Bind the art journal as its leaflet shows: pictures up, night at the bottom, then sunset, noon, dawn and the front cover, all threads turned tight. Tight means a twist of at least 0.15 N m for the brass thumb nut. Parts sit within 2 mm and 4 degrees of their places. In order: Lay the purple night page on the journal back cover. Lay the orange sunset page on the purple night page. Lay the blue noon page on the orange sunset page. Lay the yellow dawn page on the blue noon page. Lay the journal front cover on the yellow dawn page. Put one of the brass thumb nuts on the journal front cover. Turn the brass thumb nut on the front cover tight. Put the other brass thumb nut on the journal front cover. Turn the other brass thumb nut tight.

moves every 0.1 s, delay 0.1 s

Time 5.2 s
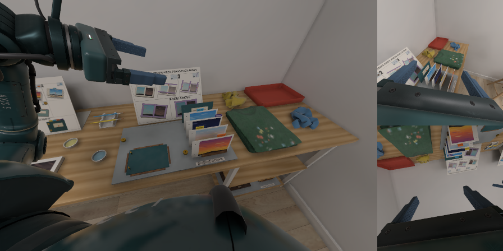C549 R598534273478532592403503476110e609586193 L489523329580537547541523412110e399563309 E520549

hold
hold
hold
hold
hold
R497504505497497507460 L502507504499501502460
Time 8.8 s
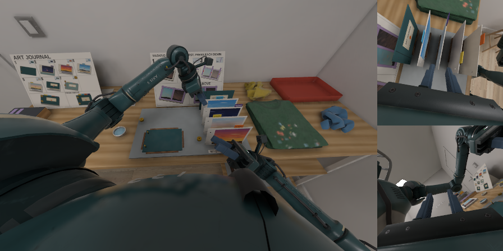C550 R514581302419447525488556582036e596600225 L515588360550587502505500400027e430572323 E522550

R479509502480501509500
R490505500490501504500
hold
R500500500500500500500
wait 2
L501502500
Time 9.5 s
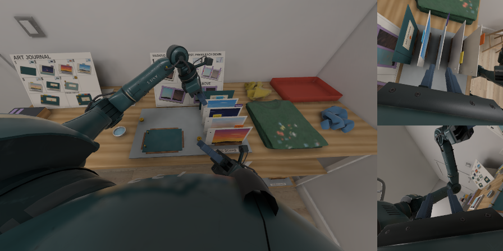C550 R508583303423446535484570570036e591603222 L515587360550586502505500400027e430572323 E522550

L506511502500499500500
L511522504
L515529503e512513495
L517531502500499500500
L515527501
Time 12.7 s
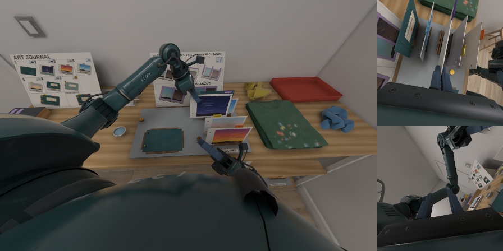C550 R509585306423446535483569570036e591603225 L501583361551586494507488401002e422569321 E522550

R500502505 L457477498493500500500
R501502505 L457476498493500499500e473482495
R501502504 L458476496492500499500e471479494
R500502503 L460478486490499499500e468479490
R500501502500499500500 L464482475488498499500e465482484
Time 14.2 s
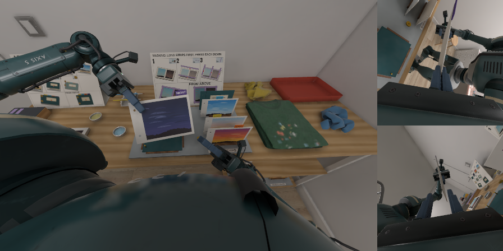C550 R509586309423446534482569570036e590603227 L463565318563562454517431430002e377535289 E522550

hold
hold
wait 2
R494495504
R488489508
R484486509 L500500500
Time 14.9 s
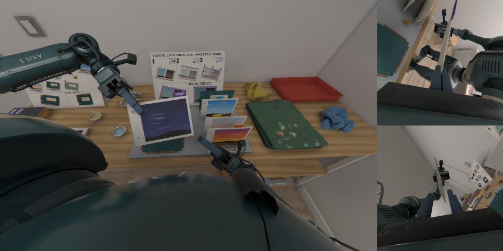C550 R507584310423446534482569570036e589603229 L463565318563562454517431430002e377535289 E522550

R482486509
R484488507
R488492505
R494496503
R498498501
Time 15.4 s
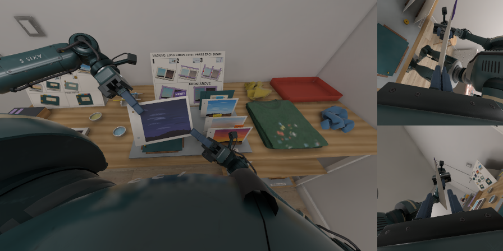C550 R499578314423446534482569570036e585604234 L463565318563562454517431430002e377535289 E522550

hold
R500500500500500500464
hold
hold
hold
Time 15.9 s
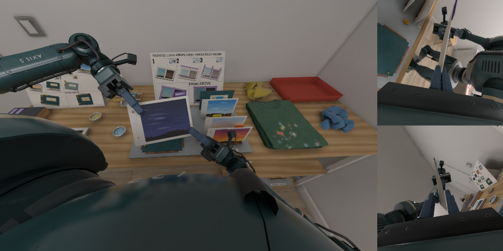C550 R499578314423446534482569570017e585604234 L463565318563562454517431430002e377535289 E522550

hold
hold
L500500500499500500500
hold
hold
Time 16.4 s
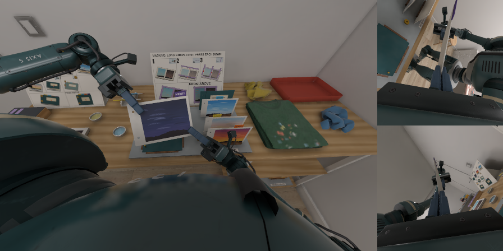C550 R499578314423447534483570570001e585604234 L463565318563562454517431430002e377535289 E522550

L500500499500500500528
hold
hold
hold
hold
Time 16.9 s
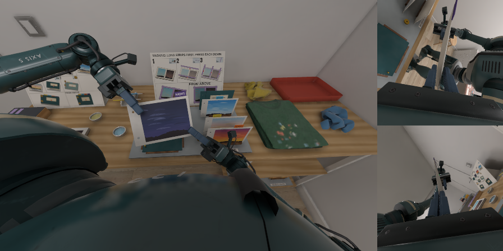C550 R499578314423446534482569570001e585604234 L463565318563562454517431430030e377534289 E522550

hold
R500501499 L499498501
R500508495498501499500 L491491507
R500516492495502497500 L483484513
R499517498490504495500 L479483517504499502500
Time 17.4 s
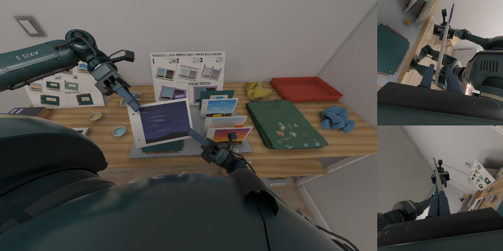C550 R499582312422449537485572568001e586604232 L459561321563562454517431430030e376534289 E522550

R497515507486505493500 L479488518508497504500
R496514511484505493500 L486499514512496506500
R496514511484505493500 L494509508515495507500
R497514511484506492500 L497513505516495507500
R497514510484506492500 L497513506517495507500
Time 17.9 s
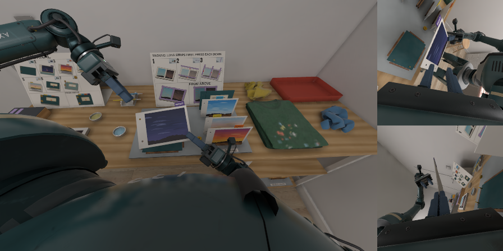C550 R497591318422477558504591541001e590602230 L452562328557579478531454417030e375521282 E522550

R497514510485505492500 L497512506517495507500
R497514510485505492500 L497512506516495507500
R497514510484506493500 L497512506516494507500
R496515510484506493500 L497514506516494507540
R495520512485505493500 L497519507515492507540
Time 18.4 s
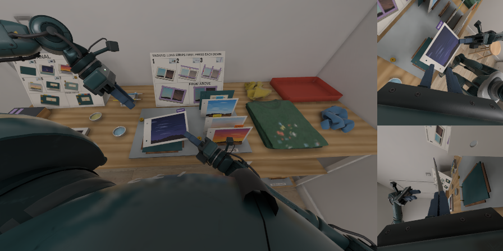C550 R495598323427505568519597514001e592599237 L451569331548588507543483411035e376509272 E522550

R495526515487504494500e496493520 L498525507513489506540
R496526515493502496500 L499533506509486504540e507485504
R497522512498501498500 L499540505506483503540e509491516
R497513507 L500544505503482502540
R499504502 L501545503501482500539
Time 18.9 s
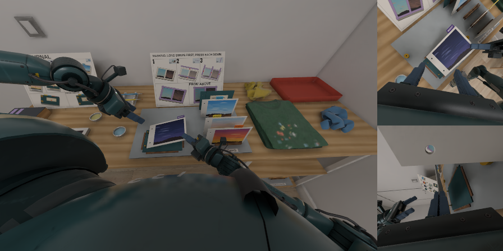C550 R493610329431518570526597502001e589598243 L450588334534588531567500425080e379504277 E522550

L501545503500482500500
L500543504500482500500
L500534504501485500500
L500524502501490500500
L500513501500494500500
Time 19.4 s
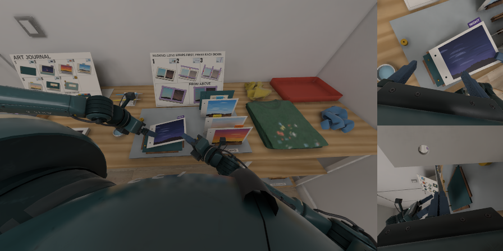C550 R493610329431518570526596502001e589598243 L451609336525588540585500447110e376526286 E522550

hold
hold
hold
hold
R492503499500500501500
R484506498500501502500
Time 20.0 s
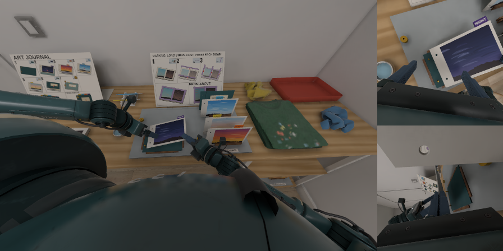C550 R493610329431518570526597502001e587599243 L450610336524588540586500449110e376527287 E522550

R484507497
R489507497500501501500
R495507499
R498507499
R499507500
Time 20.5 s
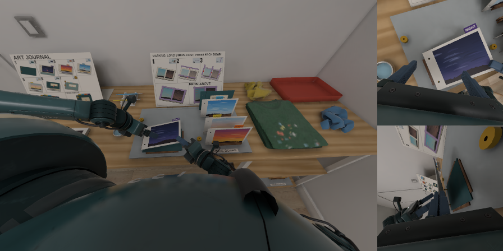C550 R487614328431516571524597501001e581604240 L450610336524588540586500449110e376527287 E522550

R500508500
R500507500
R500507499
R500505500
hold
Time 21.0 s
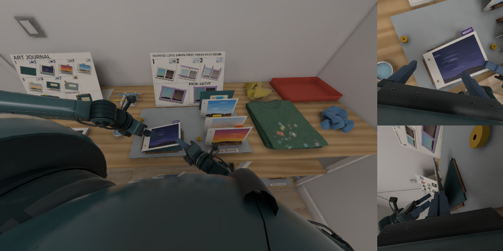C550 R487618328431516571524597501001e579605239 L450610336524588540586500449110e376527287 E522550

hold
hold
hold
R500500500500500500540
R500500500500500500540
R500500500500500500540
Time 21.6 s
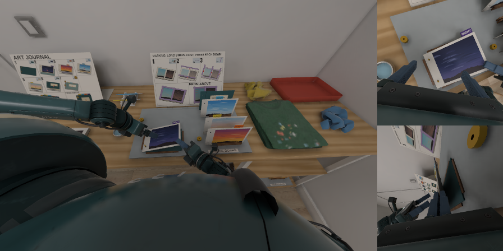C550 R487618328431516571524597501017e579605239 L450610336524588540586500449110e376527287 E522550

R500500500500500500540
R500500500500500500540
R500500500500500500540
hold
hold
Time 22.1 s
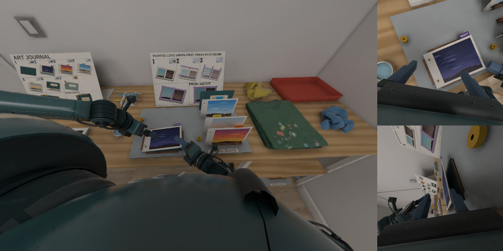C550 R487618328431516571524597501057e579604239 L450610336524588540586500449110e376527287 E522550

hold
hold
hold
hold
R508501501 L507497500500505500460
R516501503 L515493499500510500460
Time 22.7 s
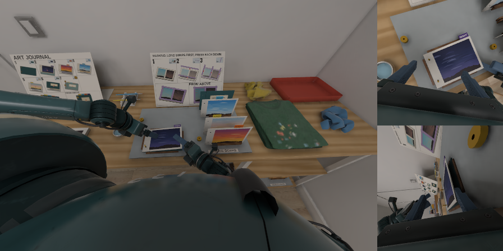C550 R488618328431516571524597501070e580604239 L452609336526588539584500446107e376528287 E522550

R520501504 L521489498501513500460
R519500501 L525487497501516499460
R515495488500500500500 L527486497500517499460
R510488476502499501466 L528486497500517499460
R509483477508498503500 L528486497500517499460
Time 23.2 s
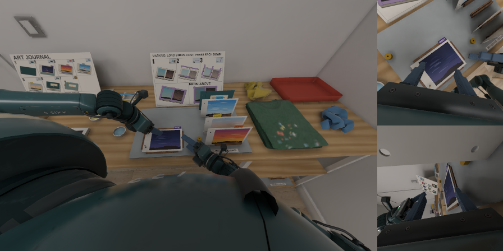C550 R497615322430513570523597504066e589602234 L467601334538588530562499422058e377539290 E522550

R509479484513496506500 L527487497500518500466
R508479489515494507500 L528487497500518500500
R508479491515494507500 L528486497501517499500
R508479492515495507500 L527486496501517499500
R508480491515495507500e497504490 L528487496500517499500
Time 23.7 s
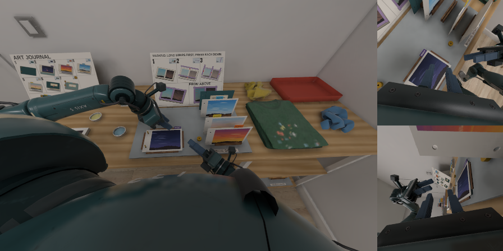C550 R501603317424485563509594533036e591603226 L482594332546587516533500406028e385558298 E522550

R508480491515495507500 L531487497500517499500
R508480491515494507500 L536488497500517499500
R509479492516494507500 L542492496500514500500
R509480491516495507500 L547496497500510500500
R509481491515495507500 L548500498500506499500
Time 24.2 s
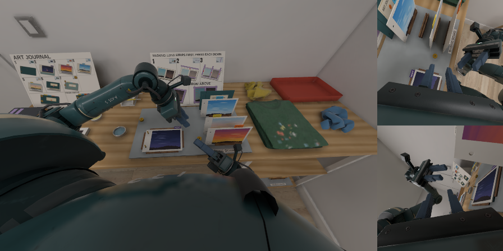C550 R506592311421459546492580559036e590603224 L504589331550587503507500400028e407571313 E522550

R508482491514495507500 L545503499
R507485493511496506500 L536503500501500500500
R505490495508497504500 L525503500
R502495497 L513501500
R500498499 L504500500
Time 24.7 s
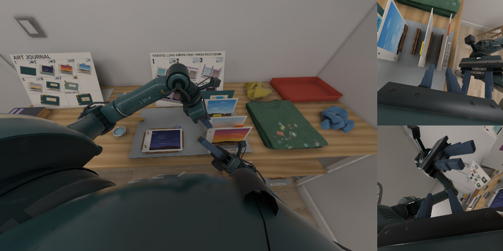C550 R509586308423447534483570570036e589604226 L519591331549587503507500400028e424576319 E522550

R500500500500500500500
hold
hold
L504509500
L509519499
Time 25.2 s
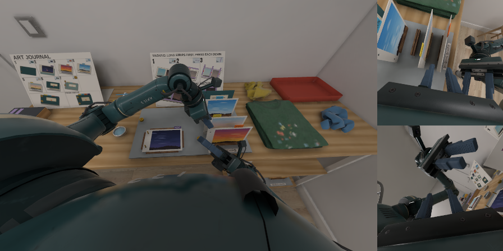C550 R509586309423447534483570570036e589604226 L520593331550587504507500400028e425576319 E522550

L513525499
L515526500
L513523500
L509517500
L505509501
